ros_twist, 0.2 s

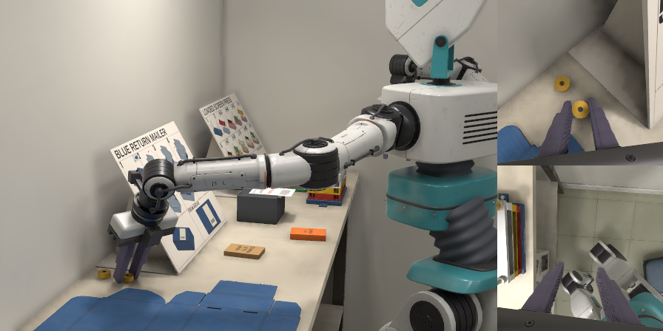R 291 -110 148, 0 0 -100, -82 -58 0, 54. L 208 805 18, 48 4 -88, 8 -100 0, 26. Base. Camera -1026 1425 561, 78 -59 -22, -60 -80 1

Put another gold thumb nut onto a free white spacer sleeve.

right_twist: {linear: {x: 0.000, y: 0.000, z: 0.000}, angular: {x: 0.00, y: 0.00, z: 0.00}}
right_gripper: {position: 0.054}
left_twist: {linear: {x: -0.096, y: -0.041, z: 0.099}, angular: {x: 0.00, y: 0.00, z: 0.00}}
left_gripper: {position: 0.018}
cmd_vel: {linear: {x: 0.000, y: 0.000}, angular: {z: 0.00}}
